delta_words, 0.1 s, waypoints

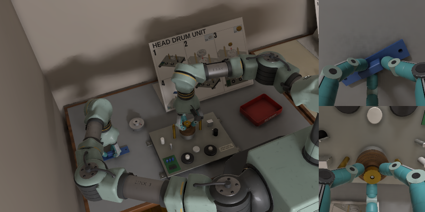R 20 973 839, 0 100 0, -99 0 14, 27, tips 0 -22 146, 19 11 147, -19 11 147. L -277 1044 776, 0 100 0, -94 0 -33, 22, tips 0 25 146, 13 -8 147, -14 -7 147. Base. Camera 1066, -6 72 69, 100 9 0

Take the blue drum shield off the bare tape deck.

R up 1 near 1 tipaway 0 close 9t500504500i495497500m505497500 L right 1 up 17 away 1 tipaway 0 open 9t500505500i506496499m494496499 B500500500
